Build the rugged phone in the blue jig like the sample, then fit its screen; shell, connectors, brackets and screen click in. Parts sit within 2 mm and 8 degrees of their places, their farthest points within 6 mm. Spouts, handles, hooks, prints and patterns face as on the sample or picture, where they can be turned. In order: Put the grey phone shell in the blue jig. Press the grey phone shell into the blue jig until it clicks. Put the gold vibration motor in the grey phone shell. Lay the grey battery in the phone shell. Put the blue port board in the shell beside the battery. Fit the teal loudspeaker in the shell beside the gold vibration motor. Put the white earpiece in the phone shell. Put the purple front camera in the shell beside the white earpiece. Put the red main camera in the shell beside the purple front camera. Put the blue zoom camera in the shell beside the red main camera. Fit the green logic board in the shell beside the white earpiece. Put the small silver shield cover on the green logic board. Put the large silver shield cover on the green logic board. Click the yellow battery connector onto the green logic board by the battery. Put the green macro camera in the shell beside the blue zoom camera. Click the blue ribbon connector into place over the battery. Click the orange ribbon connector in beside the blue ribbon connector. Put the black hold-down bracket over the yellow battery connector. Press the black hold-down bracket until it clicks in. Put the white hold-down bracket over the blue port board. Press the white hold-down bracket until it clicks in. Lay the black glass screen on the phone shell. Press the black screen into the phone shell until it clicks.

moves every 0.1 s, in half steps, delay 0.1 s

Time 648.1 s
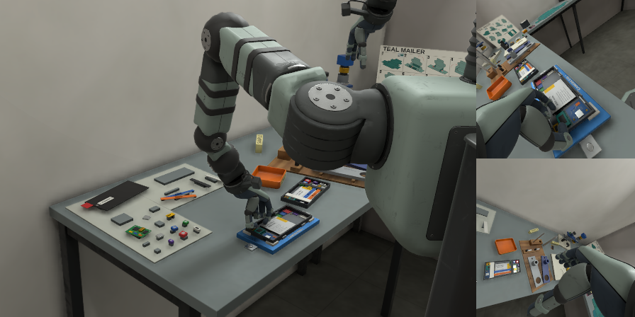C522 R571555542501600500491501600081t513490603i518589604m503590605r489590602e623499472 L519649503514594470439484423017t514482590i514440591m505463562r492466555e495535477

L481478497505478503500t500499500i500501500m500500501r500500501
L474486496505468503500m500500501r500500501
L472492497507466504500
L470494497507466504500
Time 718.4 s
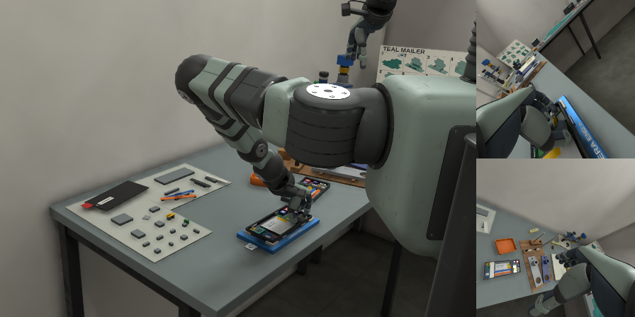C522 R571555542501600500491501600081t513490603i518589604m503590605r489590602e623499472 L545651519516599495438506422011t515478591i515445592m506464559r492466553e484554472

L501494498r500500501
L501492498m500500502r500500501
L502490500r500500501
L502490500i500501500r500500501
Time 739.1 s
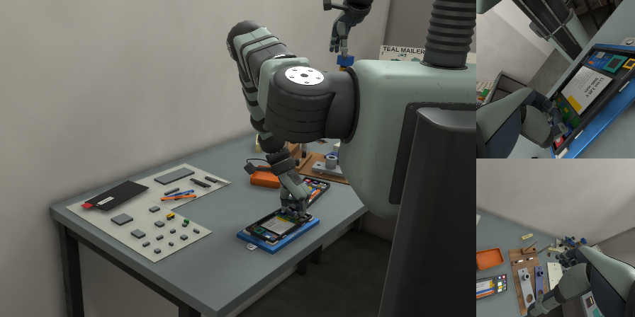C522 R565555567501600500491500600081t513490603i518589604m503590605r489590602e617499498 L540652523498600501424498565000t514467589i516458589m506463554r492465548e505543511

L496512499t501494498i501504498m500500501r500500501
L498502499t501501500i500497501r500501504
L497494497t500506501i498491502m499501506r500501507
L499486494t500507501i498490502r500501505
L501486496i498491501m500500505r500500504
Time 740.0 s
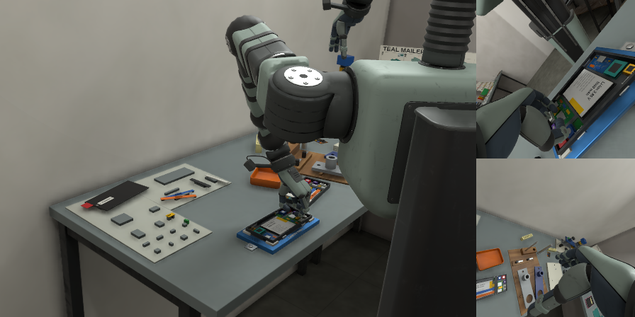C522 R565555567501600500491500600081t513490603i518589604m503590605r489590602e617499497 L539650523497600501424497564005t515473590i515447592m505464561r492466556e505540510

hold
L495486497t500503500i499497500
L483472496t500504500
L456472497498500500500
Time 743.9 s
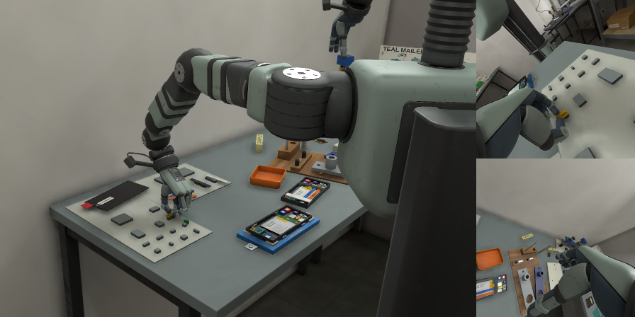C522 R565555568501600500491500600081t513490603i518589604m503590605r489590602e617499497 L465653520490599487420500560002t514473591i515452592m505463562r492466556e480556499

hold
Lt500496499i500504499m500500497r500500498
Li500503499m500500497r500500498
L503494497r500500498
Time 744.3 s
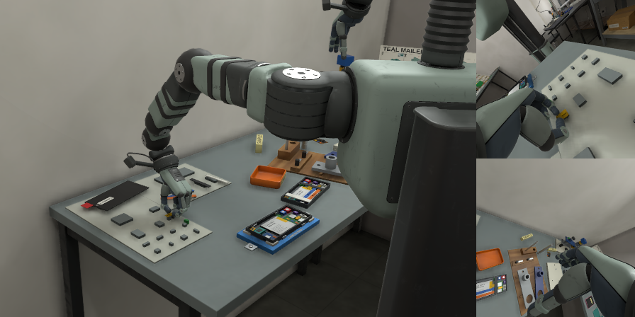C522 R565555568501600500491501600081t513490603i518589604m503590605r489590602e617499497 L465653520490599487420500560002t515473591i515453592m505463559r492466553e480556499

L503482497m500500498r500500498
L510466498t501496498m500500498r500499498
L536462497
L569464497502500501500
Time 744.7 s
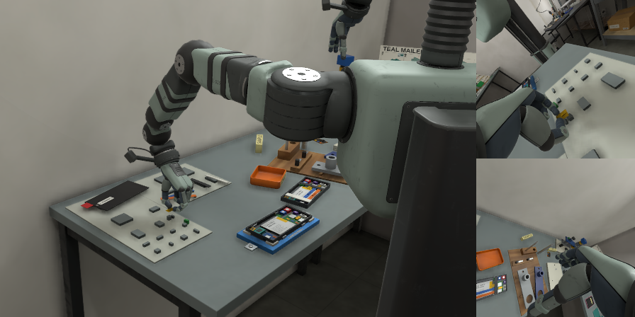C522 R564555568501600500491501600081t513490603i518589604m503590605r489590602e617499497 L467648520490599487420500560002t515473591i515453592m505463556r492465550e481552499

L592472498
L603482499500498502500
L605490499501498504500
L605492499e532474511
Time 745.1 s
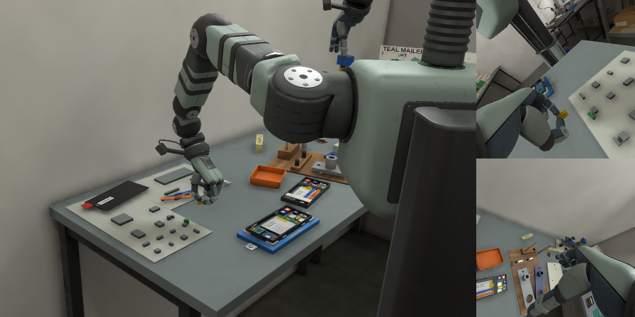C522 R565555568501600500491500600081t513490603i518589604m503590605r489590602e617499497 L487643519489599488420498559002t515473591i515453592m505463556r492465550e488539502

L604494497502498501500
L604496497502498501500
L607500498503500503500
L607504498
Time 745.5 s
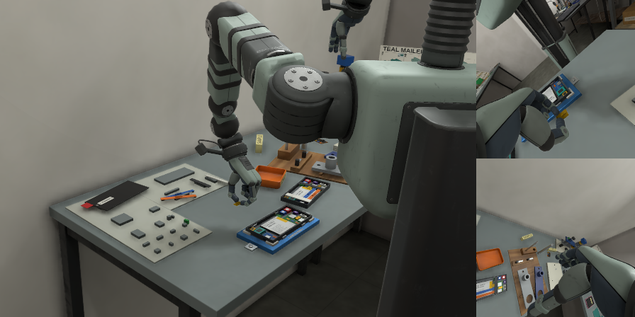C522 R564555568501600500491501600081t513490603i518589604m503590605r489590602e617499497 L510643519487599490419495559002t515473591i515453592m505463556r492465550e495533504

L603506499502498501500
L595508499
L580510497500498502500
L561512497
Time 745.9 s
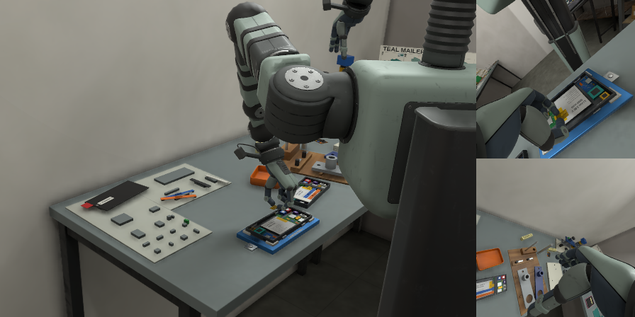C522 R565555568501600500491501600081t513490603i518589604m503590605r489590602e617499497 L531644519485598491419493558002t515473591i515453592m505463556r492465550e505533508

L534516498
L512518499502500500500
L501512498
hold
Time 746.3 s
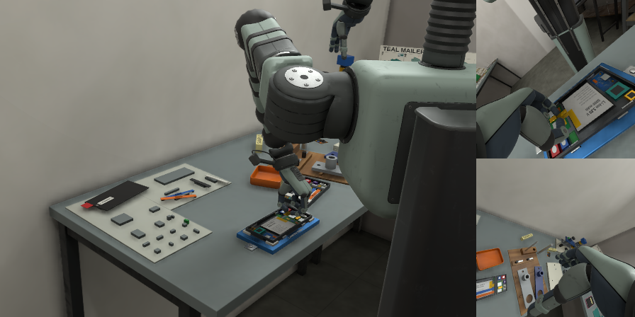C522 R565555568501600500491501600081t513490603i518589604m503590605r489590602e617499497 L537648519484598491419492558002t515473591i515453592m505463556r492465550e509537510

hold
hold
L500502500502500501500
L500506500506500500500
L500508498
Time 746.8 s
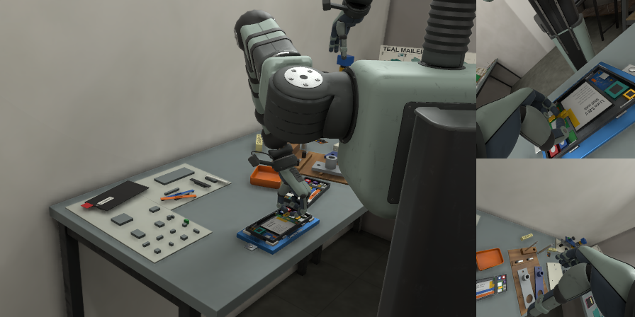C522 R565555568501600500491501600081t513490603i518589604m503590605r489590602e617499497 L537649519484598492419492558002t515473591i515453592m505463556r492465550e509537510

L500506498
L501506498
L501504498
L501502498
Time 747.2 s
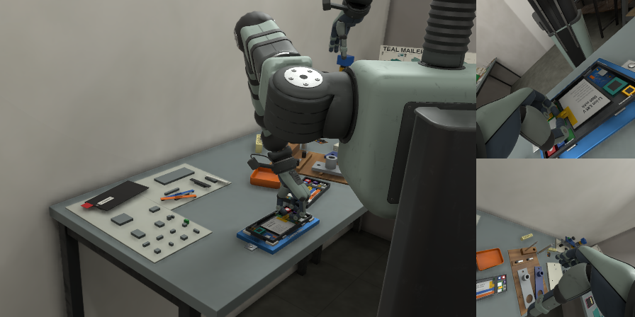C522 R565555568501600500491501600081t513490603i518589604m503590605r489590602e617499497 L537650519484599494419491557002t515473591i515453592m505463556r492465550e509538511

L501502498
L501502498
L500502498
L500502498
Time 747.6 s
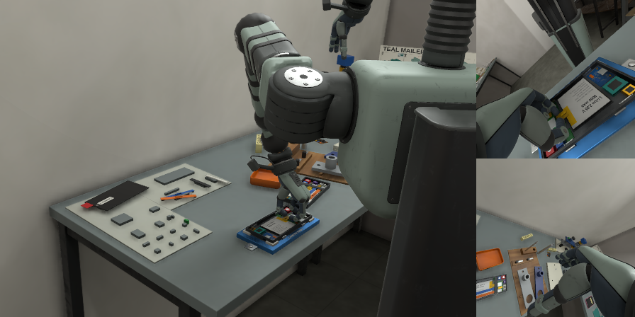C522 R565555568501600500491501600081t513490603i518589604m503590605r489590602e617499497 L537651519484599494419491557002t515473591i516453592m505463556r492465550e509539511

hold
Li500502500
hold
L500502500t500494497i500503500
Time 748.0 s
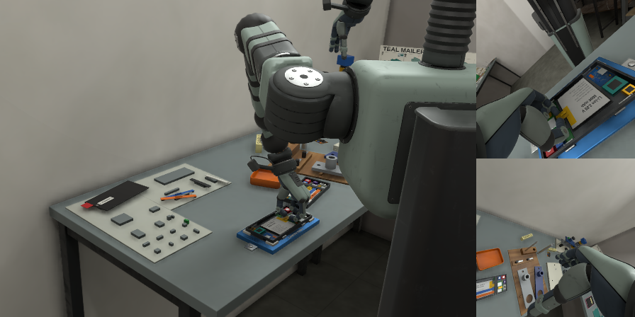C522 R565555568501600500491500600081t513490603i518589604m503590605r489590602e617499497 L537651519484599494419491557002t515473591i516453591m505463556r492465550e509539511

L500506500t501493496i501504499m500500499r499499499
L500510500500500502500m500499498r499499498
L500516500i501505498
L498520500r500500498
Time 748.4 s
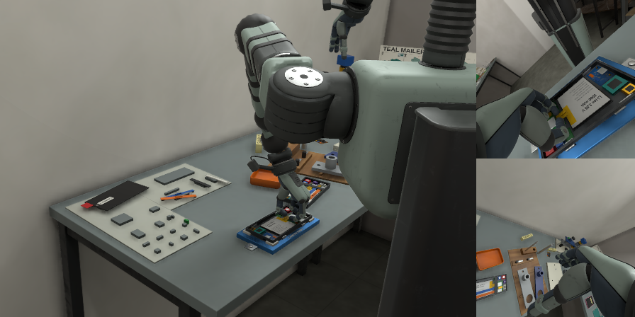C522 R565555567501600500491500600081t513490603i518589604m503590605r489590602e617499497 L537652519484599494419490558003t515473590i516453591m505463555r491464549e510539511

L498518500t500493498i500504500m500500499
Lt499494499i500506498
hold
hold
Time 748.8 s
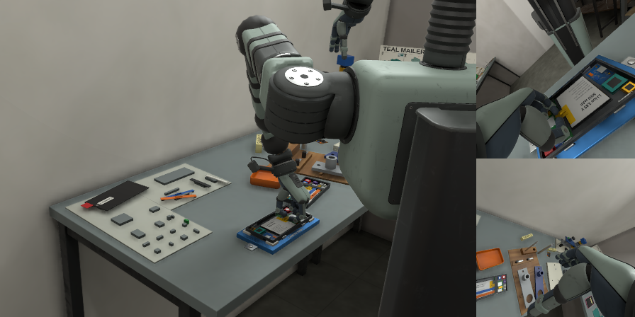C522 R565555567501600500491500600081t513490603i518589604m503590605r489590602e617499498 L537652519484599494419490558003t515473589i516453590m506462553r491464547e510540511

L500510498t500497500i501503499
L500502498t500500501i500501500
L501496498t500501500i500499500
L501492498
L501492496t500502500i500498500
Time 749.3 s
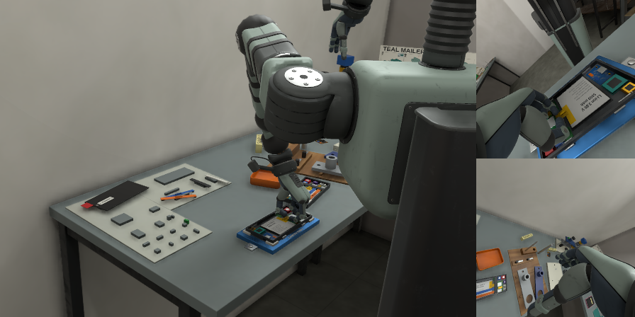C522 R565555568501600499491501600081t513490603i518589604m503590605r489590602e617499497 L537652519484598494419490558003t515473589i516453590m505462553r491464547e510539511

L501494496t500502500
Lt500503500i500497499
Lt499502501i499494501m500501504r500501504
L501496498m500501506r500502505
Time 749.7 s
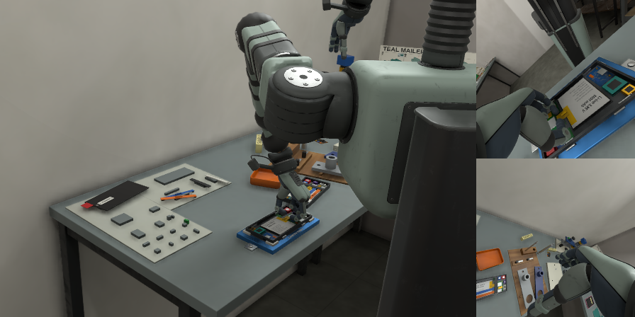C522 R565555568501600500491500600081t513490603i518589604m503590605r489590602e617499497 L537651519484598494419490557007t515476589i516450590m505462553r491464547e510538511

L502494500t499500501m500501506r500502506
L502492500m500500505r500501505
L501490498i500499500
Lm500500502
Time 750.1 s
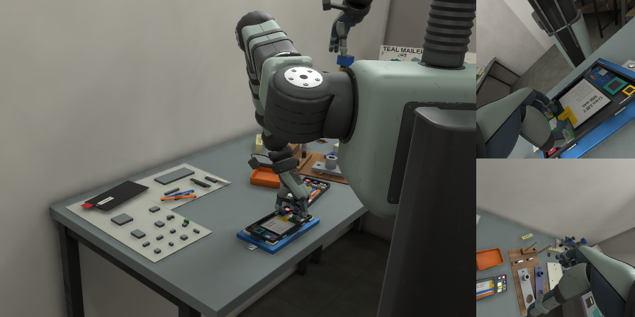C522 R565555568501600500491501600081t513490603i518589604m503590605r489590602e617499497 L537650519484598494419490557010t514477590i515445591m505464560r491467553e510537511

hold
Lm500500501
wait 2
L501498498
L497490497
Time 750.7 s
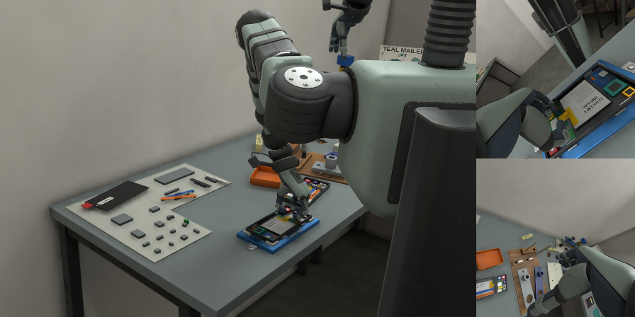C522 R565555568501600500491501600081t513490603i518589604m503590605r489590602e617499497 L537649519484598494419490557010t514477590i515445592m505464562r491466555e510537510

L491478498498498500500
L472476497495496503500
L443480494489494505500e468494489
L418486492485492506500
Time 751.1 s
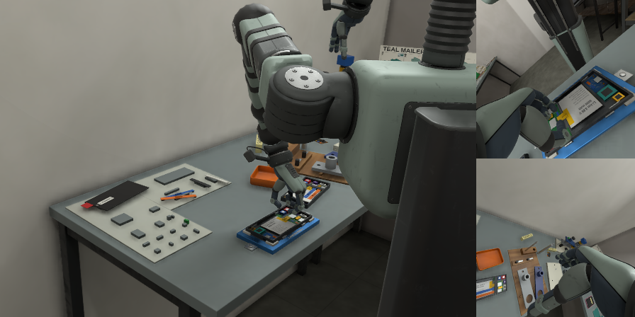C522 R565555568501600500491501600081t513490603i518589604m503590605r489590602e617499497 L532645519482598491418490556010t514477590i515445592m505464562r491466555e508534509

L403492489483490506500
L399496490482490509500
L399500490482490509500
L401502490481488507500
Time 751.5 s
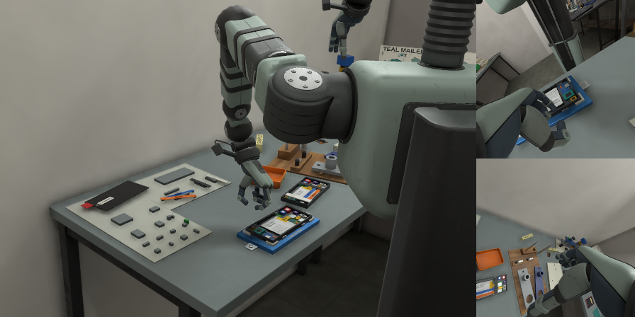C522 R564555568501600500491501600081t513490603i518589604m503590605r489590602e617499497 L510644517478595476414493551010t514477590i515445592m505464562r491466555e500535507

L401506490481488507500
L403510489481490507500
L407512490481492507500
L419514491485492506500
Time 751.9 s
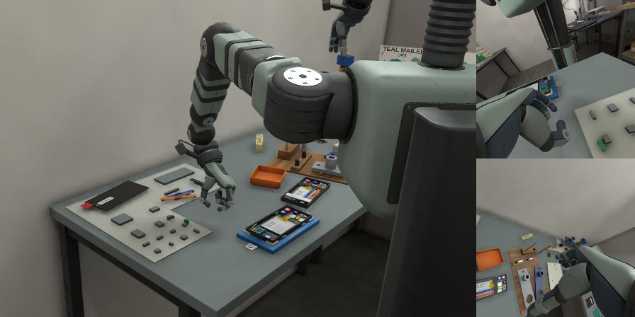C522 R565555568501600500491500600081t513490603i518589604m503590605r489590602e617499497 L488646515477589461410496544010t514477590i515445592m505464562r491466555e492543506

L434514492489492505500
L457514494493496504500
L483518496496498501500
L497514497
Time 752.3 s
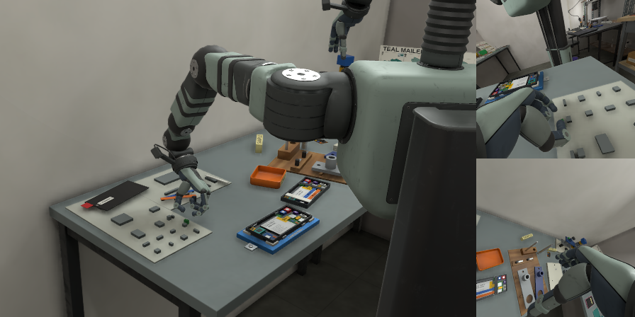C522 R564555568501600500491500600081t513490603i518589604m503590605r489590602e617499497 L475649514477585453409497540010t514477590i515445592m505464562r491466555e488555504

L501506498500500502500
hold
hold
hold
L501504498500502500500
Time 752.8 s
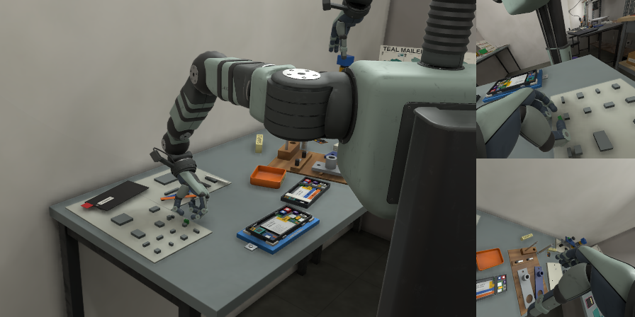C522 R565555568501600500491500600081t513490603i518589604m503590605r489590602e617499497 L474651513476585452408497540010t514477590i515445591m505464562r491466555e488558504

L501510498
hold
L503502497
hold
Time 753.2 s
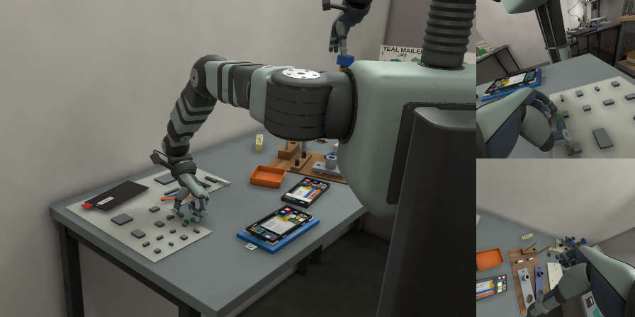C522 R565555568501600500491501600081t513490603i518589604m503590605r489590602e617499497 L474653514476585452409497541010t514477590i515445592m505464562r491466555e488560504

hold
Lt500499500i500502500
Lt500495500i500505500
hold
Li500505500
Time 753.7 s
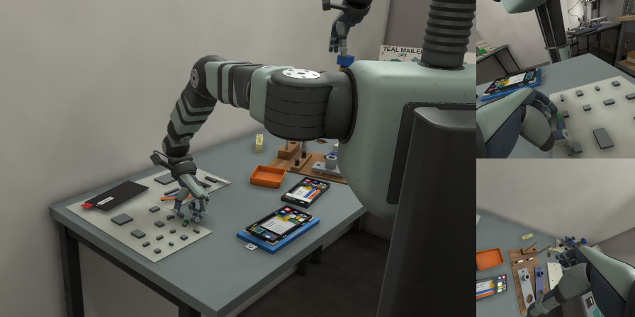C522 R565555568501600500491501600081t513490603i518589604m503590605r489590602e617499497 L474653514476585453409497541008t514476590i515447592m506464562r491466555e488560504

Li500505500
L501496498t500499500i500505500
Lt500501500i500503500
Lt501500499i501502498m500500499
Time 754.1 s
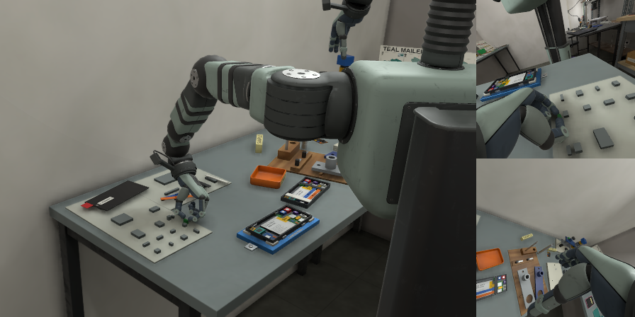C522 R565555568501600500491501600081t513490603i518589604m503590605r489590602e617499497 L474653514476585453409497541002t514473590i515452592m506464562r491466555e488560504

Lt501498499m500500497r500500498
Lt501496498i501503498
Lm500500497r500500497
Lm500500497
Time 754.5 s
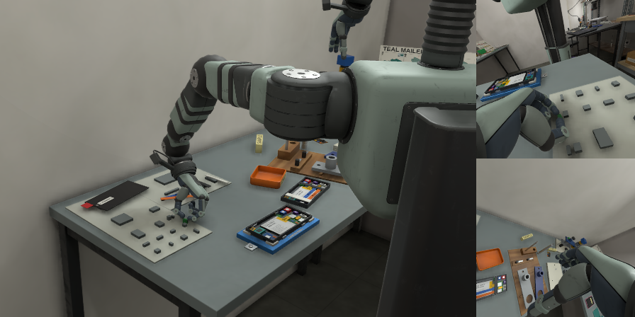C522 R565555568501600500491501600081t513490603i518589604m503590605r489590602e617499497 L474653514476585453409497541003t515473590i516453591m506463560r491466553e488560504

Lt500496499r500500498
L503496497m500500498r500499498
L503480497
L502464500502500500500
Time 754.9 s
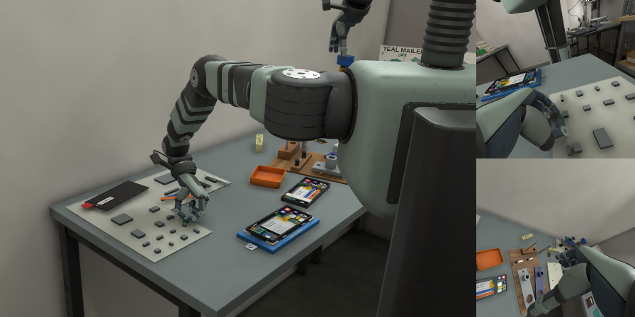C522 R565555568501600500491501600081t513490603i518589604m503590605r489590602e617499497 L474653514476585453409497541002t515473590i516453592m506463557r491466551e488560504

L506462499511500495500
L512466497522500488500
L514476499528502487500
L514490499532502486500
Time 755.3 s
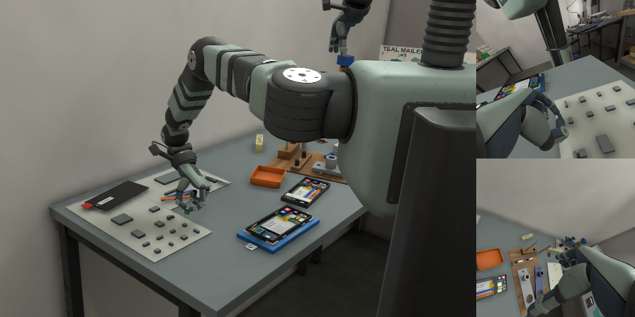C522 R565555568501600500491501600081t513490603i518589604m503590605r489590602e617499497 L475645514480589460409498541002t515473591i516453592m506463556r491465550e486549503

L514498499533500484500
L515500501531500484500
L515502501532500486500e468482469
L516502498534500486500
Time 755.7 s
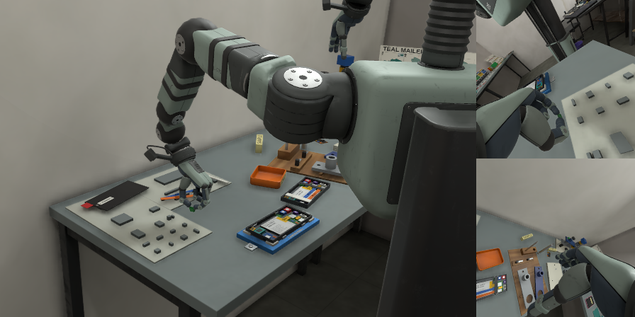C522 R565555568501600500491501600081t513490603i518589604m503590605r489590602e617499497 L479645515491598483409499541002t515473591i516453592m506463556r491465550e480540497

L516502498534502486500
L514504499534502486500
L514506499531500484500
L516506498531500484500
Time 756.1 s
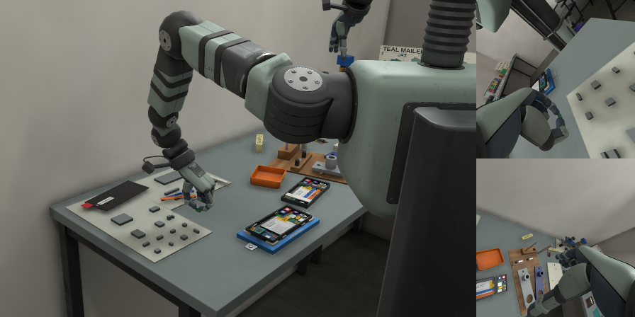C522 R565555568501600500491501600081t513490603i518589604m503590605r489590602e617499497 L482646516502600509409498541002t515473591i516453592m506463556r491465550e473537490

L515506501534500486500
L514506499534500486500
L516508498533502484500
L514510499533502484500
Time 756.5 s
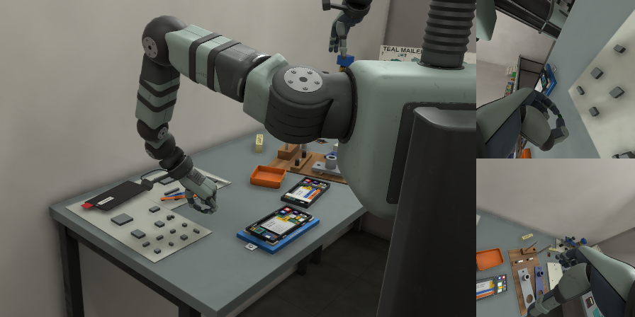C522 R565555568501600500491501600081t513490603i518589604m503590605r489590602e617499497 L486648517514593533409500541002t515473591i516453592m506463556r491465550e466540483

L514512499532500486500e482538484
L514516499530500486500e487544491
L510518500520500491500e493542498
L506516499511500495500
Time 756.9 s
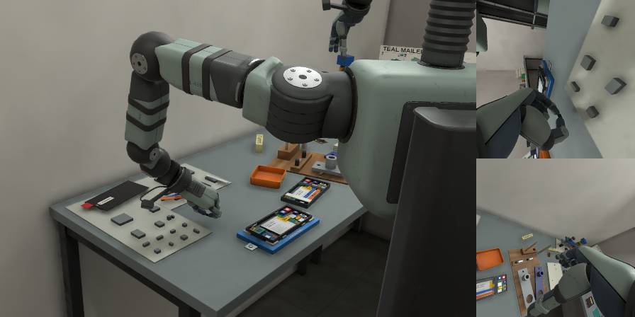C522 R565555568501600500491500600081t513490603i518589604m503590605r489590602e617499497 L489650518525581554409501541002t515473591i516453592m506463556r491465550e462547479

L503508497
hold
hold
L504502499502498501500
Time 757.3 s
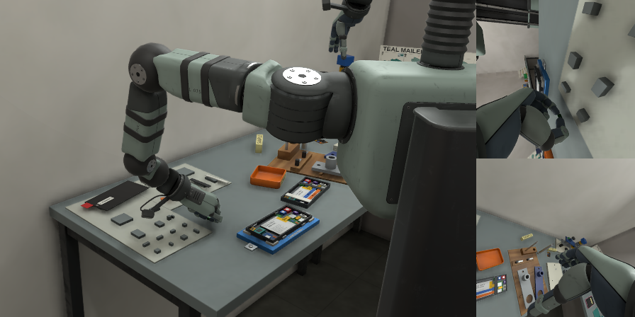C522 R565555568501600500491501600081t513490603i518589604m503590605r489590602e617499497 L489653518527577558409501541002t515473591i516453592m506463556r491465550e462551478

L504504501e506506509
L504504499502498501500e510506514
Le507506511
L504500499
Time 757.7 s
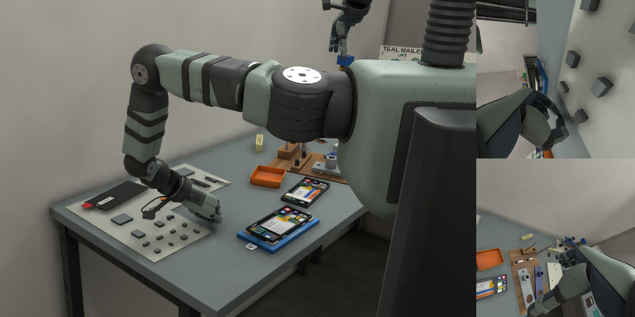C522 R565555568501600500491500600081t513490603i518589604m503590605r489590602e617499497 L489654519525577559408499540002t515473591i516453592m506463556r491465550e463552480

Lt501496498i500503500
hold
hold
hold
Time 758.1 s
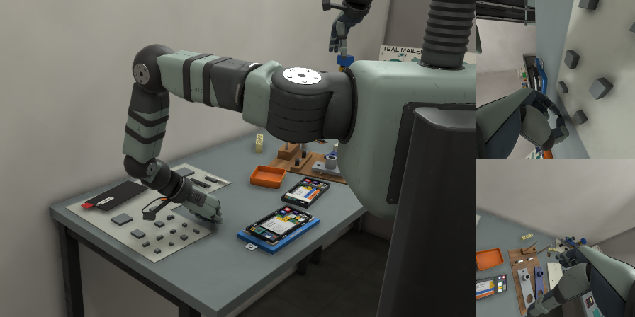C522 R565555568501600500491500600081t513490603i518589604m503590605r489590602e617499497 L490654519525577559408499540002t515473590i516452593m506463556r491465550e463552481

Lt500499500i500501499
Lt500501500i500500499
Li500499499
Lt500502500
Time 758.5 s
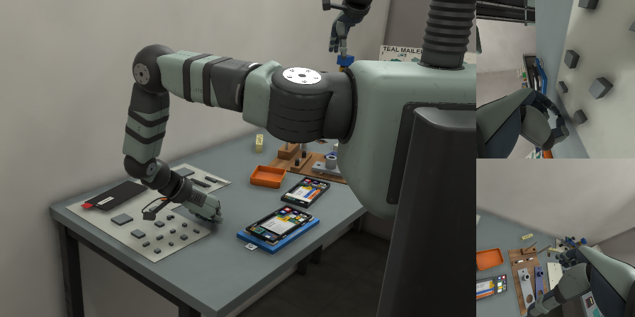C522 R565555568501600500491501600081t513490603i518589604m503590605r489590602e617499497 L490654519525577559408499540002t515473590i515452593m506463556r491465550e463552481

Lt500503500i500495500m500500502r500500501
Li499495500m500500504r500501503
Lt499500500m500500504r500501504
Lm500500504r500500504
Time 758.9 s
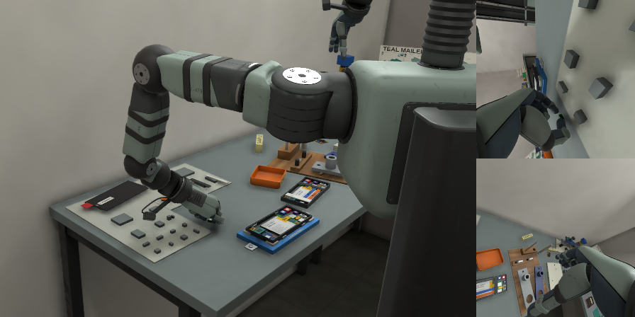C522 R565555568501600500491501600081t513490603i518589604m503590605r489590602e617499497 L490654519525577559408499540007t515475590i515448592m506464558r491466551e463552481

L501496498
L501492498
L503490497
L503490497
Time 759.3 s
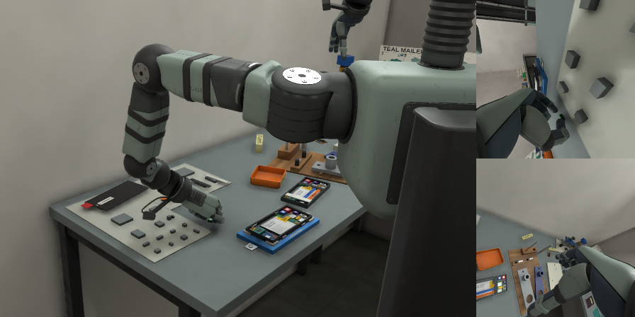C522 R565555568501600500491501600081t513490603i518589604m503590605r489590602e617499497 L489653519525577559408499540007t514475590i515447592m506464562r491466555e463551480

L501492498
hold
hold
hold
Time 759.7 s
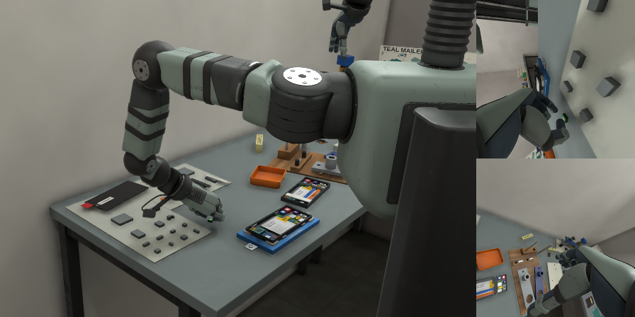C522 R565555568501600500491501600081t513490603i518589604m503590605r489590602e617499497 L490652519525577559408499540007t514475590i515447592m506464562r491466555e463550480

L504490499495500503500t500503500i500497499
L504484501487500505500
L504484501479500507500t500503500
L502488501474500511500
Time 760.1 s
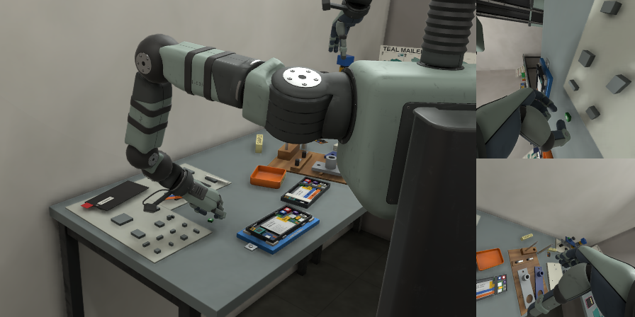C522 R564555568501600500491500600081t513490603i518589604m503590605r489590602e617499497 L490650519523581554408499540010t514477590i515444591m506464562r491466555e464547482

L505490503472502511500
L504494501472500511500
L502494501472500511500
L503494503472500511500
